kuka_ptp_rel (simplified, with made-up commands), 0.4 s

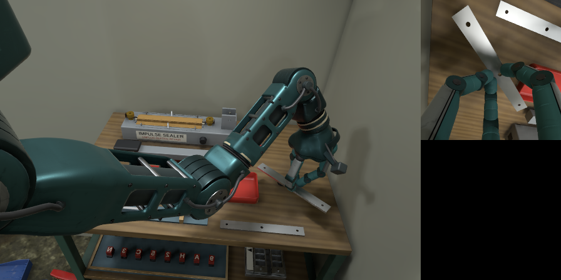R joints 48 45 79 -33 -102 -138, 385 -431 74, -4 6 -100, 27 96 4, 8, tips 0 -5 153, 21 12 153, -7 4 153. Torso joints 589. Base. Camera -88 -205 574, 78 -3 -63, 0 -100 4

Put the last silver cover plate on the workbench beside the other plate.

PTP_REL {A1 3.11, A2 -2.72, A3 -4.17, A4 0.52, A5 5.73, A6 3.83}
GRIP(5.3)
